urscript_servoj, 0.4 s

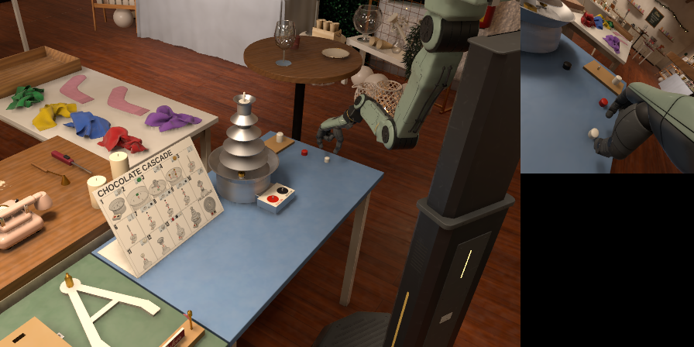R joints 20 15 72 30 -62 -55, 628 -92 69, 0 1 -100, 90 44 0, 31, tips 20 21 148, 20 91 150, 8 53 90, -13 49 80. Torso joints 828. Base. Camera -770 996 1113, 73 -40 -56, -46 -89 3
servoj([0.3548, 0.2534, 1.2504, 0.5228, -1.0886, -0.9550])
rq_move(186)
set_thumb([0.020, 0.021, 0.148])
set_index([0.020, 0.091, 0.150])
set_middle([0.008, 0.053, 0.090])
set_ring([-0.013, 0.049, 0.080])
set_torso([0.828])
set_base([0.000, 0.000, 0.0000])

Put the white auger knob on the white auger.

servoj([0.3493, 0.2515, 1.2320, 0.5169, -1.0627, -0.9626])
rq_move(188)
set_thumb([0.020, 0.022, 0.148])
set_index([0.020, 0.090, 0.150])
set_base([0.000, 0.000, -0.0003])
